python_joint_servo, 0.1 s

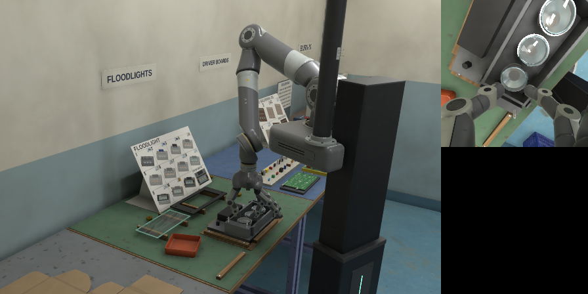R joints 1 64 28 143 59 -39 105, 269 140 97, 0 0 -100, -60 -80 0, 33, tips 0 -29 176, 30 125 157, 0 27 178, -30 124 157. Torso joints 990. Base. Camera -852 1114 830, 76 -57 -31, -59 -81 4
arm.servo_j([0.021, 1.117, 0.489, 2.492, 1.038, -0.685, 1.828])
arm.gripper.move(0.033)
arm.move_thumb(0.000, -0.029, 0.176)
arm.move_index(0.030, 0.125, 0.157)
arm.move_middle(0.000, 0.027, 0.178)
arm.move_ring(-0.030, 0.124, 0.157)
torso.move(0.990)
base.move(0.000, 0.000, 0.000)

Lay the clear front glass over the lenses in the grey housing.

arm.servo_j([0.025, 1.045, 0.512, 2.530, 1.086, -0.653, 1.794])
arm.move_thumb(0.000, -0.030, 0.176)
arm.move_index(0.030, 0.124, 0.156)
arm.move_ring(-0.030, 0.125, 0.157)
